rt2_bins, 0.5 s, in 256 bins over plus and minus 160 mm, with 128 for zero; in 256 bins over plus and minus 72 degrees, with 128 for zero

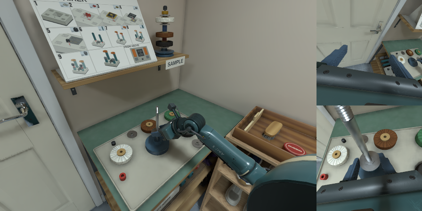R 542 -256 108, 72 33 -61, 42 -91 0, 51. L 354 430 428, 86 -16 -48, -16 -99 5, 110. Base. Head -27 32. Camera 109 -40 552, 76 -38 -53, -45 -89 0

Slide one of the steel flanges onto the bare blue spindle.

0 128 128 94 128 128 127 79 128 128 128 128 128 128 0 128 128 128 128 128
